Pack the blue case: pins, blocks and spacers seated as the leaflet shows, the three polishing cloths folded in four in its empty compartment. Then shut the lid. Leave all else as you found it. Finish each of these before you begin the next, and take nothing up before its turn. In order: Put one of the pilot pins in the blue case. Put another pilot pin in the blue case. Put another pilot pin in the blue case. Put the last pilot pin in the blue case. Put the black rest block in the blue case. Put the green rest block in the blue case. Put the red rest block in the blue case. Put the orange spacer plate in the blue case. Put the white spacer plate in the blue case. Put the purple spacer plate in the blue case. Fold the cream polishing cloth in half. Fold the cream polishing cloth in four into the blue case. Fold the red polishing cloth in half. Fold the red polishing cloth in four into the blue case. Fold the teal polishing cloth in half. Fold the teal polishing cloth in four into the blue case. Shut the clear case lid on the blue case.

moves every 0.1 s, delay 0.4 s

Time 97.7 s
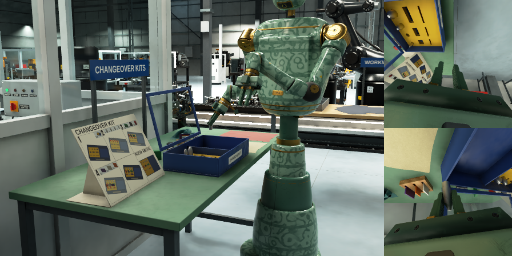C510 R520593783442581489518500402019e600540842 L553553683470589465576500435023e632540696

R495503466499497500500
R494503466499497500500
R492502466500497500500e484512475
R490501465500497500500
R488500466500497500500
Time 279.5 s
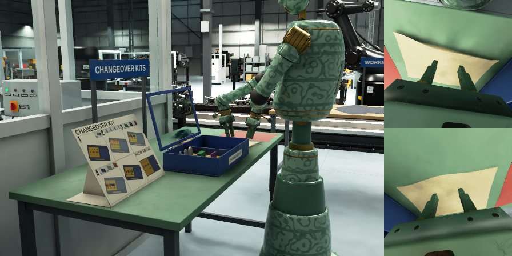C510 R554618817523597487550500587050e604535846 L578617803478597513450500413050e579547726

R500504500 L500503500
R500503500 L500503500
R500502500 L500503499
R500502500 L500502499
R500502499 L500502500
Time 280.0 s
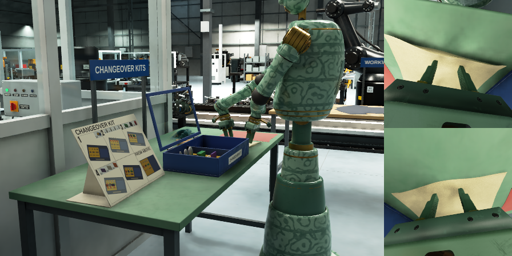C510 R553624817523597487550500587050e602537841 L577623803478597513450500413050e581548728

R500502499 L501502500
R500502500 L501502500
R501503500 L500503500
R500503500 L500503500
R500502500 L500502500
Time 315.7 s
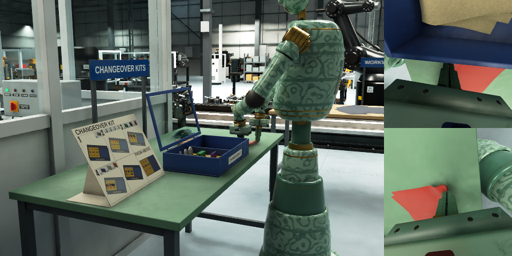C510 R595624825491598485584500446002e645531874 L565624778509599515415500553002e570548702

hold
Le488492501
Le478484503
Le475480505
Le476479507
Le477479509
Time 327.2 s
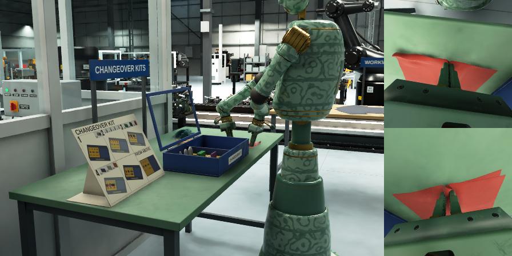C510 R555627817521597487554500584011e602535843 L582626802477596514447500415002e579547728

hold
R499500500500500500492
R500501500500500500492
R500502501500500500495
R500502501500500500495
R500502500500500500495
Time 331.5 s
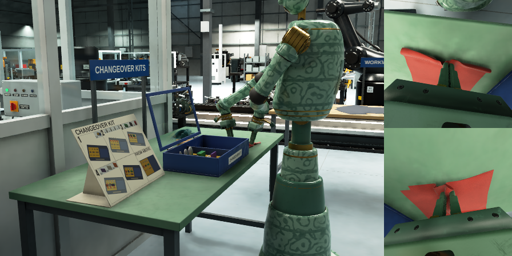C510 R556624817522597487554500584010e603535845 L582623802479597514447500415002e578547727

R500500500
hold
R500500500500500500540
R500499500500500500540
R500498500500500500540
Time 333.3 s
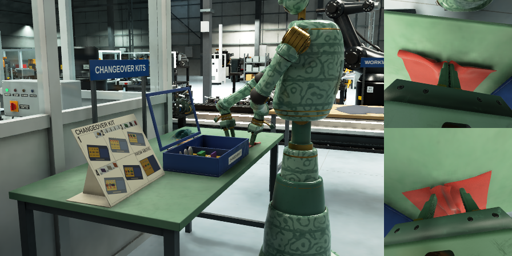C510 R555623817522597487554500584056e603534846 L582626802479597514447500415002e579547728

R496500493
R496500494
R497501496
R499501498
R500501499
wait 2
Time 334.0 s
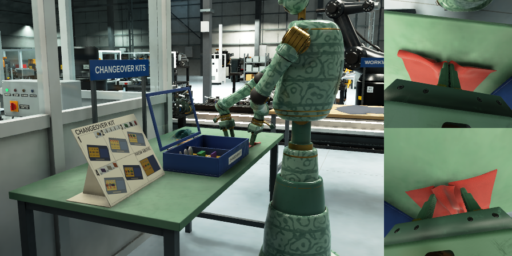C510 R554623814522597486554500584060e601535843 L582626802479597514447500415002e579547728

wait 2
R500501500
R500502500
R500502500
R500501500
R500501500
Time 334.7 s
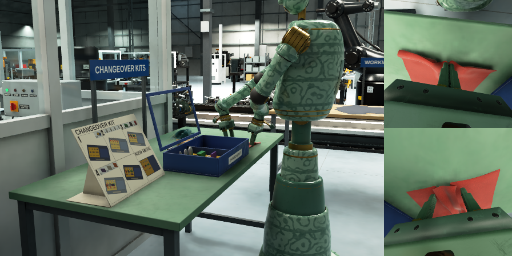C510 R554624814522597486554500584060e601535842 L582626802479597514447500415002e579547728

R500502499
R500502499
R500501500
R500501501
R501502500
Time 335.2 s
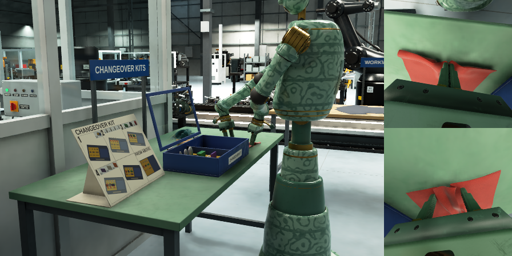C510 R553625814522597486554500584060e601535841 L582626802479597514447500415002e579547728

R501502500
R500501500
hold
hold
hold
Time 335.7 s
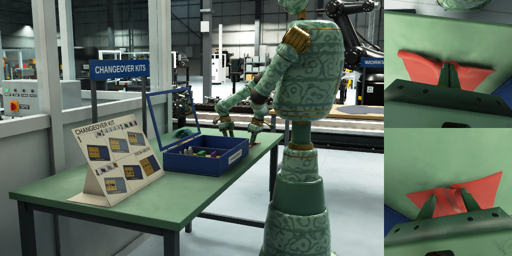C510 R554626814522597486554500584060e600536840 L582626802479597514447500415002e579547728

R500501500
R500502500
R501503500
R501503500
hold
R501502500
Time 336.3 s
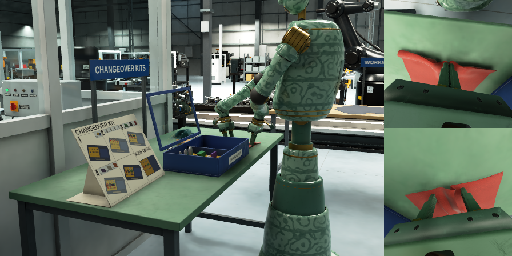C510 R553627814522597486554500584060e600536839 L582626802479597514447500415002e579547728

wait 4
R500500500500500500500
hold
hold
hold
R500500500
hold
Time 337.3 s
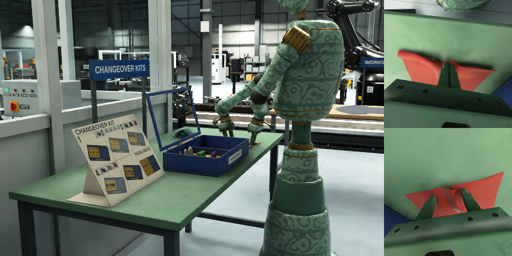C510 R553627814521597486554500584060e600536840 L582626802479597514447500415002e579547728

hold
hold
R500500500500500500540
R500500500500500500540
R500500500500500500534
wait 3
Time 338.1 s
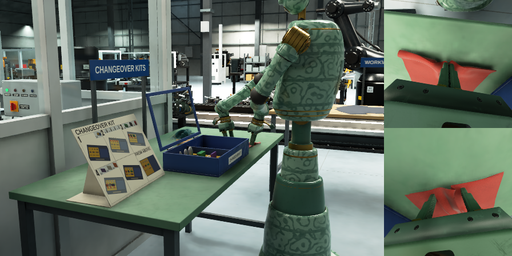C510 R553627814521597486554500584074e600536839 L582626802479597514447500415002e579547728

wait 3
R501499499
R502498500
R502496501501500500500
R502494502
R501493502
R501494502
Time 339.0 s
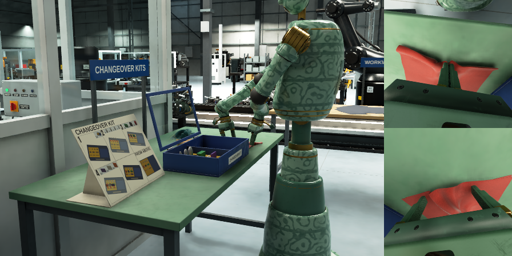C510 R553627814521597486554500584108e600536839 L582626802479597514447500415002e579547728

hold
hold
R501499500500500500460
R502499500500500500460
R504499499500500500460
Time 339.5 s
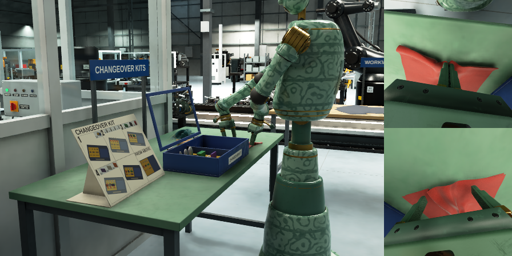C510 R554624815521597487554500584108e601535843 L582626802479597514447500415002e579547728

R505499499500500500475
R504500500
R502501500
R501503499
R500504499
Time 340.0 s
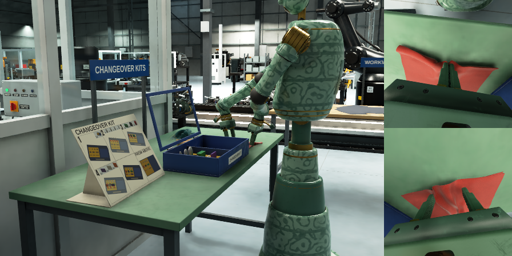C510 R555623815521597487554500584053e602535844 L582626802479597514447500415002e579547728

R500504500
R500503500
hold
hold
hold
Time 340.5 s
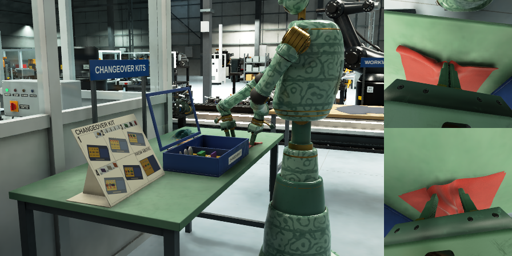C510 R556625815521597487554500584051e603535844 L582626802479597514447500415002e579547728

R501501500
R501503500
R500504500
R500504500
R500503500
R501504500
R501503500
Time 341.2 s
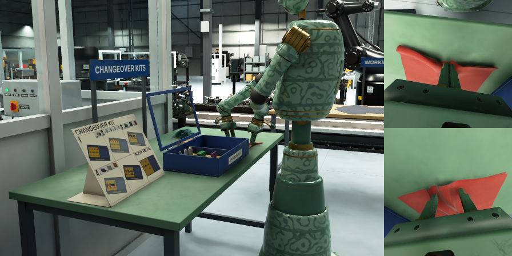C510 R556626815521597487554500584051e603536843 L582626802479597514447500415002e579547728

R501503500500500499500
hold
hold
R501502500501500500493
hold
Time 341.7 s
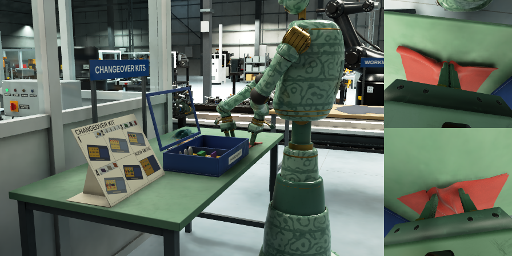C510 R556627815521597487554500584050e602536842 L582626802478597514447500415002e579547728

R501502501500500500493
hold
R501503501500500500493
hold
R501502500500500499493
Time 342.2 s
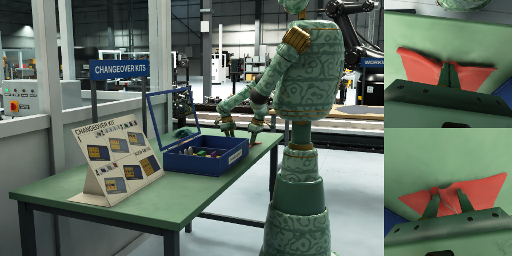C510 R556627815521597487554500584043e602536842 L582626802478597514447500415002e579547728

hold
R501502500500500500493
hold
R502503501501500500493
hold
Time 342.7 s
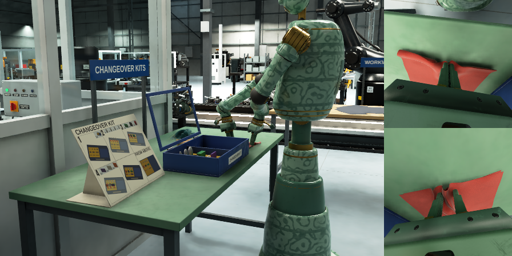C510 R556627815521597486554500584025e602536842 L582626802478597514447500415002e579547728

R501502500500500500496
hold
R502503501500500500497
hold
hold
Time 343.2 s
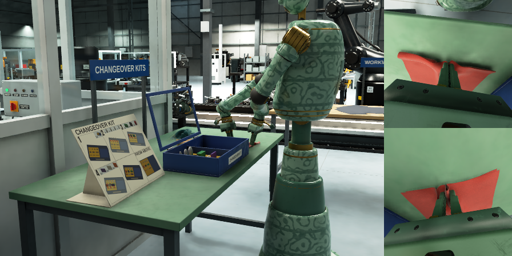C510 R556627815521597487554500584012e602536842 L582626802478597514447500415002e579547728

R501502500
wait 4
R502503500
hold
hold
R501502501
hold
hold
R502498500 L500495500
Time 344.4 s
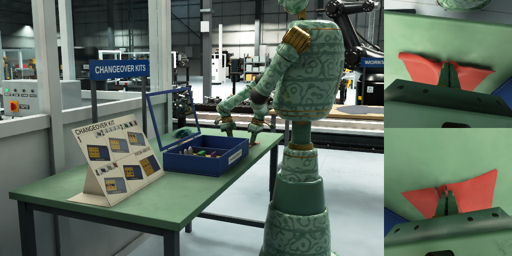C510 R556627815521597487554500584004e602536842 L582626802478597514447500415002e579547728

R502492500500500499500 L500490500
R501484500 L500483500
R501477500 L499478500500500501500
R501471501 L498472500
R500467501 L499468500
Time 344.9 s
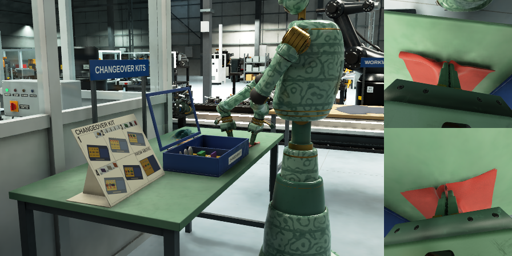C510 R556626815521597487554500584003e603536842 L582624802479597514447500415002e579547728

R500466501500501499500 L498466500e489494498
R499465502500502499500 L497466500499502500500
R498465504499504499500 L494466500499505500500
R497466507499507499500 L492467499500508500500
R496469509500511499500 L488470498500511500500
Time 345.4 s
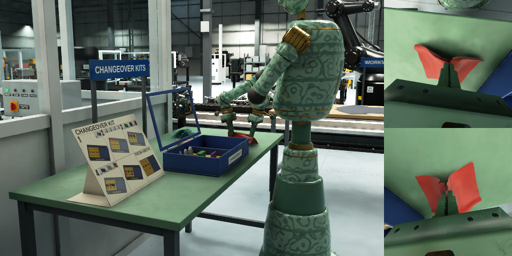C510 R556612815521597487554500584003e604532851 L581610802478596514447500415002e576546725

R495474509500514499500 L486475497499514500500
R495480509500516499500 L484481496499516500500
R494486509500517499500 L483486496500516500500
R495490508500517500500 L482490496500516500500
R495492507500517500500 L482493496500517500500
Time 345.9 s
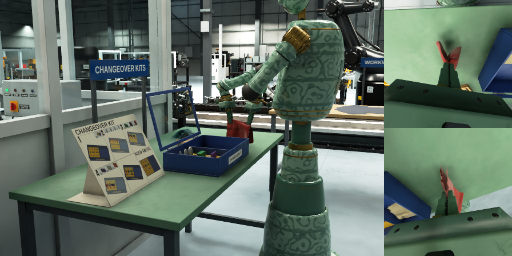C510 R554594818520597484565500576003e604524860 L577593801480596517435500424002e568542722

R496494507500517500500 L481494497500517500500
R496495507500517500500 L480495497500517500500
R496495505500517500500 L481496497500517499500
R496495504499517500500 L481496497500517499500
R496495503500517500500 L480494497500517500500
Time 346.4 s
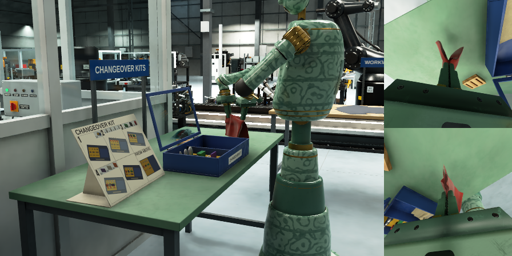C510 R551588823514597478585499553003e606519865 L567587799486596522415499447002e559536717

R497494502500517500500 L480493497500517500500
R497492501500517500500 L480493496500516500500
R497491499500516500500 L480491495500516500500
R497490497500516500500 L480489495500517500500
R497488495500517500500 L479488494500517500500
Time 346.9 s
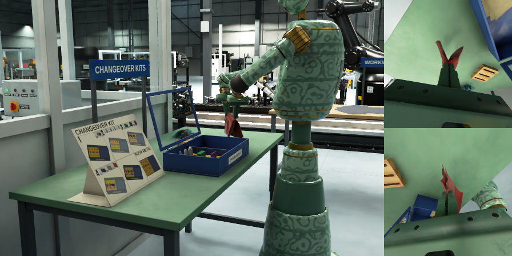C510 R549586825508596475596499526003e609518868 L558584798493597525404500473002e553531712

R497485492500517500500 L478486492500517500500
R496484488500516500500 L478485489500517500500
R493485482500515500500 L478485484500515500500
R491487477500513500500 L477487480500513500500
R489489473500511500500 L477490476500511500500
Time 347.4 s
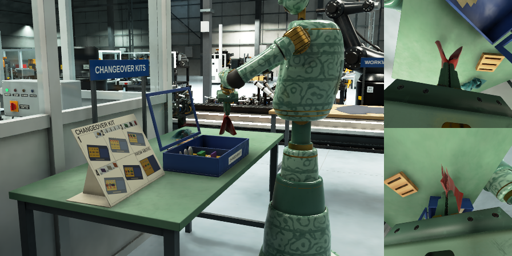C510 R547580824499597474600499492003e611516871 L545579795502597526400500507002e549526708

R487493471500508500500 L478493474500509500500
R486496470500506500500 L480496472500506500500
R486497469500504500500 L481498471500504500500
R486498469500503501500 L482499470500503500500
R486499469500503501500 L483500469500502500500
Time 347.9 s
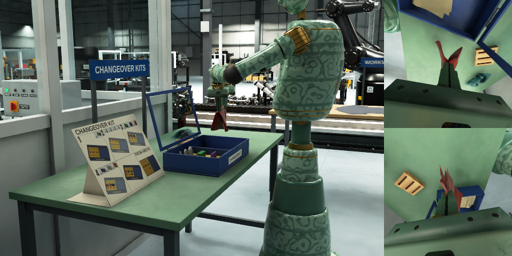C510 R542573813492597475595499468003e606513869 L533572785508597525405499532002e545520701

R485500469 L483501469500502501500
R485500468500502501500 L483501469500502501500
R485501468500502502500 L484501469500502501500
R486501469501502503500 L484502469
R486502469501501503500 L484503469500501502500
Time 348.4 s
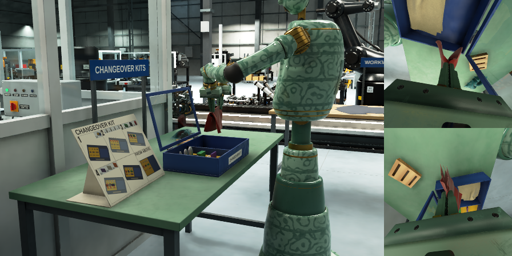C510 R534573796491597476592499462003e595514858 L523572769509596525408499538002e544518689

R486502469501501503500 L485503470501501503500
R488502473501501503500 L487503473501501503500
R491502477e491497479 L490502478
R493502484501500502500 L492501484500500502500
R495501489500500502500 L495501489
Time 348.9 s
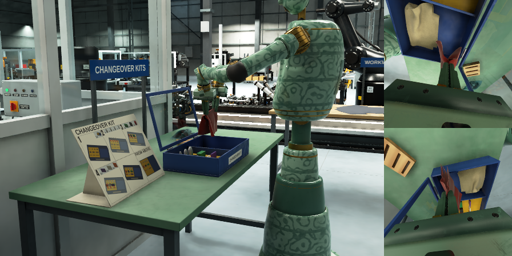C510 R526574779487597477591502459003e587515842 L514573752507597525409496541002e546516677

R498500494 L498501494
hold
L500499500
L500499500
hold
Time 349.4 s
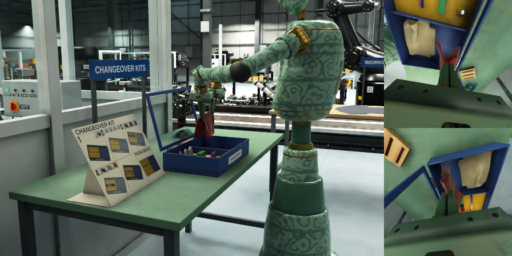C510 R522575770484596479591506459003e582514832 L510574743504596526409493541002e549516669

hold
hold
hold
hold
hold
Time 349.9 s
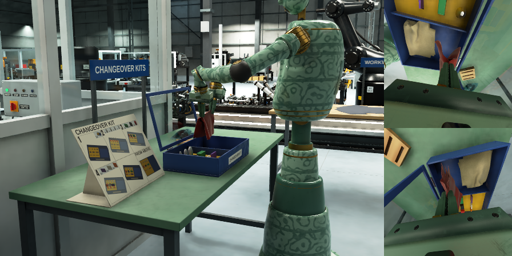C510 R522575769484596478591506459003e582514831 L509574743504596526409493541002e549516669

hold
L501500500501500500500
R500502498501500501500 L501502499501500501500
R500505496 L501505496
R500508494501500502500 L501508494501500502500
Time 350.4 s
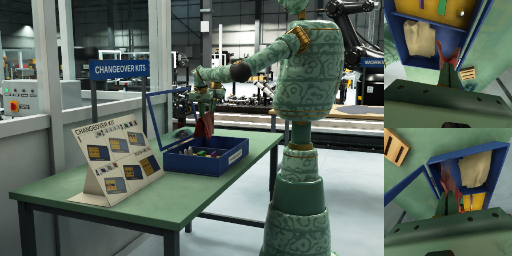C510 R522575769484596478591506459003e582514831 L509574743504596526409493541002e549516669

R500511493501500503500 L500512494501500503500
R499516495502500504500 L500517495502500504500
R497519498503500506500 L498520498503500506500
R494520501504500509500 L495521501504500508500
R492520503505500511500 L492520503505500511500
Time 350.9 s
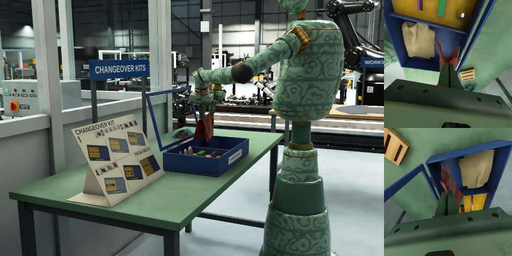C510 R522578768482596480591509459003e582515830 L509577741502596527409490541002e550517667

R490519504505501512500 L491520504506501513500
R490519504505501513500 L490519504506501513500
R492516504505500512500 L492517504505500512500
R494513503505500510500 L494514503504500510500
R496509502503500508500 L496511503504500508500
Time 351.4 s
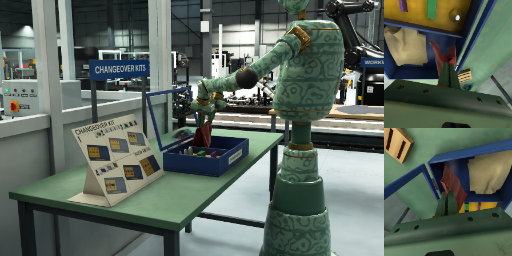C510 R519587767471594486589522460003e584520826 L507587741491594533411478540002e555523665

R498507501502500506500 L497507502503500505500
R499504501 L499503501501500503500
L500501500
hold
hold
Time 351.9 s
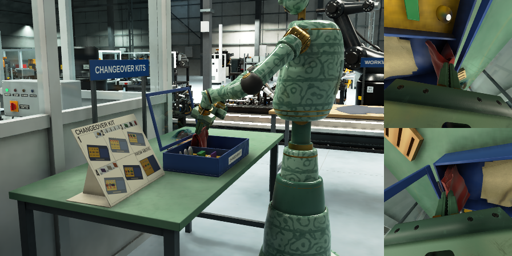C510 R515596769452588494582542462003e587525824 L503596743474587541418457538002e560529664

hold
hold
hold
hold
R503500499 L503500499
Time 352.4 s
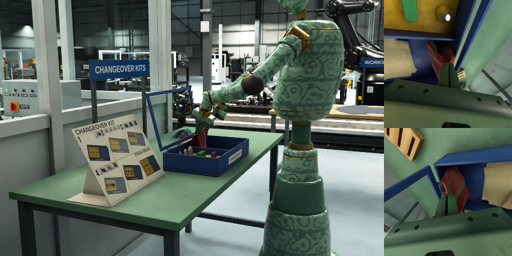C510 R515596769451587494582544463003e587526824 L503596743472587542419456538002e561529664

R506501497 L506500497
R510501496 L509501495
R513501495 L512501494500500499500
R516501492500500499500 L516501493499500498500
R519501491499500497500 L519501491499500497500
R521502491498500496500 L520501491499500497500
R521503491498500496500e502502502 L520502491498499496500
R520504491498500495500 L521504491497500495500
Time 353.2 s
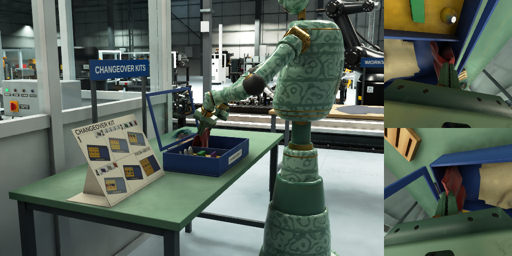C510 R518597768451587494582544463003e588527825 L506597741472587542419456538002e562529661

R520505491497500494500 L520505491497500494500
R520508491497500493500 L520508491497500493500
R520510491497500493500 L520509492497500493500
R519511491497500493500 L519511491497500492500
R518511492497500493500 L518511491496500492500
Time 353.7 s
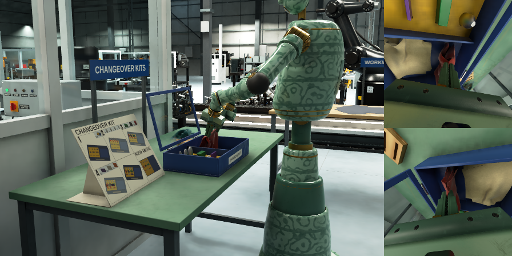C510 R529598763457590492584537462003e590529826 L517598736478590539416463538002e565528656

R515510493497500493500 L515510493497500493500
R513508495497500494500 L513508495497500495500
R510507496498500496500 L510507496498500496500
R507505497499500497500 L507505497498500497500
R504502498499500498500 L503502498499500498500
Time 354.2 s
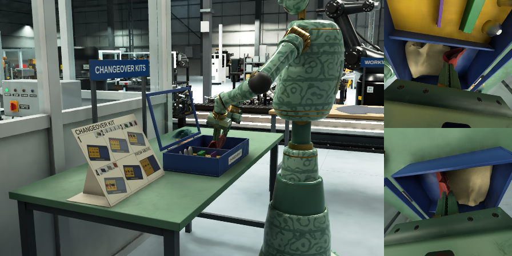C510 R539604758468594487588524460003e592532825 L527604732490594533411477540002e567527654

L501500500
hold
hold
hold
hold
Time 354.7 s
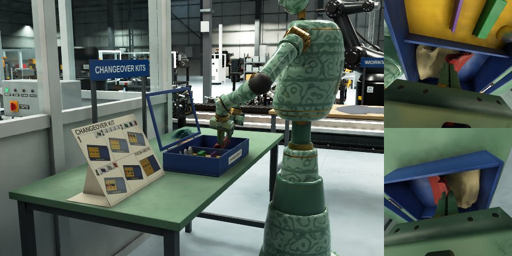C510 R544607756475596483590516459003e593533824 L531607730497595530410484541002e567528655

R501502500 L501501499500500499500
R503503499499500499500 L503503499
R505505498499500498500 L505506498499500498500
R506507498499500497500 L506507497498499497500
R507510497498499496500 L508509497498499496500
R508511496497499495500 L509511496498500495500
R509511496497500494500 L509512496497501494500
